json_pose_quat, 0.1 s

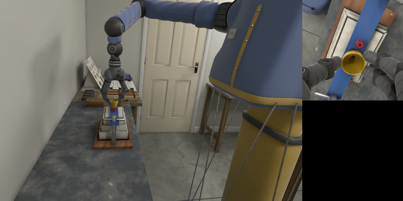R 633 -262 203, -2 1 -100, 95 33 -1, 35, tips 0 -30 176, 15 28 178, -15 27 178. Camera 671 725 551, -22 -92 -33, -97 20 9
{"arm": {"position": [0.633, -0.262, 0.203], "rotation": [0.011, -0.580, -0.814, 0.001], "gripper": 0.035, "thumb": [0.000, -0.030, 0.176], "index": [0.015, 0.028, 0.178], "middle": [-0.015, 0.027, 0.178]}}

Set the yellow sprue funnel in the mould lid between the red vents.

{"arm": {"position": [0.633, -0.263, 0.197], "rotation": [0.010, -0.581, -0.814, 0.001], "gripper": 0.020, "thumb": [0.000, -0.026, 0.175], "index": [0.015, 0.024, 0.177], "middle": [-0.015, 0.023, 0.178]}}
